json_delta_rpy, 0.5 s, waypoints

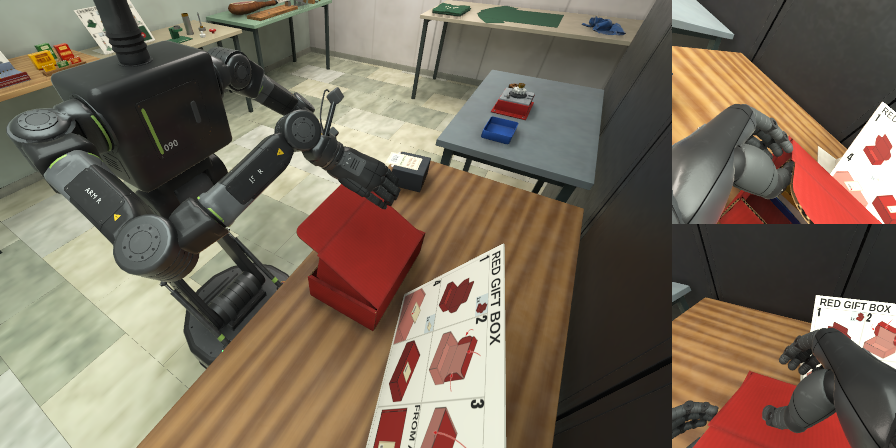R 533 133 280, 5 53 -85, 100 -1 6, 56, tips 15 11 125, 21 83 126, 4 83 126, -13 83 121, -27 85 109. L 489 239 156, 71 -63 -31, -66 -75 0, 13, tips 16 -35 122, 21 -62 124, 4 -66 124, -12 -65 122, -28 -67 109. Base. Camera 755 -369 712, -39 59 -71, 84 54 -1

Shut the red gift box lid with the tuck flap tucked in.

{"right": {"position": {"x": -0.2, "y": 0.1, "z": 0.2}, "rotation": {"roll": 0.0, "pitch": -0.1, "yaw": 0.0}, "thumb": {"thumb_x": 0.2, "thumb_y": -0.1, "thumb_z": 0.0}, "index": {"index_x": 0.0, "index_y": 0.2, "index_z": 0.0}, "middle": {"middle_x": 0.0, "middle_y": -0.1, "middle_z": 0.2}, "ring": {"ring_x": 0.0, "ring_y": 0.2, "ring_z": 0.0}, "little": {"little_x": -0.1, "little_y": 0.0, "little_z": 0.0}}, "left": {"position": {"x": 1.1, "y": -1.0, "z": 6.7}, "rotation": {"roll": 0.0, "pitch": -0.1, "yaw": 0.8}, "grip": 0.31, "thumb": {"thumb_x": -1.3, "thumb_y": 10.9, "thumb_z": 2.3}, "index": {"index_x": 0.0, "index_y": -7.3, "index_z": 1.7}, "middle": {"middle_x": 0.0, "middle_y": -3.5, "middle_z": 1.0}, "ring": {"ring_x": 0.0, "ring_y": -4.6, "ring_z": 0.0}, "little": {"little_x": 0.0, "little_y": -4.5, "little_z": 0.0}}, "base": {"forward": 0.0, "left": 0.1, "turn_left": 0.0}}
